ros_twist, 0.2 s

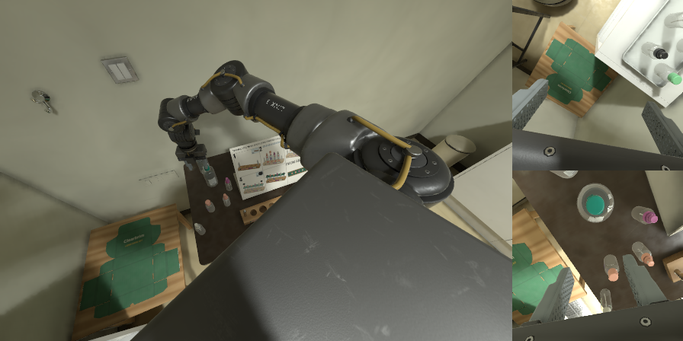R 620 -187 242, -1 0 -100, -63 -78 1, 58. L 419 494 569, 0 0 -100, 0 100 0, 110. Base. Head -44 54. Camera 102 -50 863, 42 -41 -81, -70 -72 0

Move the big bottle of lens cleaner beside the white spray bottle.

right_twist: {linear: {x: 0.082, y: -0.098, z: -0.116}, angular: {x: 0.01, y: 0.00, z: -1.81}}
right_gripper: {position: 0.058}
left_twist: {linear: {x: 0.000, y: 0.000, z: 0.000}, angular: {x: 0.00, y: 0.00, z: 0.00}}
left_gripper: {position: 0.110}
cmd_vel: {linear: {x: 0.000, y: 0.000}, angular: {z: 0.00}}
head: {pan: 0.00, tilt: 0.00}
